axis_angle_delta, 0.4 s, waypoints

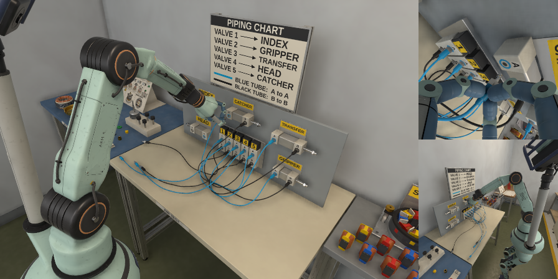R 623 78 256, 67 -21 -71, 24 -85 47, 7, tips 0 -13 133, 7 4 130, -11 9 133. Base. Camera -125 -561 799, 61 58 -55, 69 -72 0

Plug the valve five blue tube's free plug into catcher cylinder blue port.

position: 1.5 0.1 -0.3; rotation: 0.00 0.56 0.83 2.0; gripper: 0.0; thumb: 0.0 0.4 -0.3; index: 0.0 -0.1 0.0; middle: 0.3 -0.4 -0.3
base: 0.0 0.0 0.0
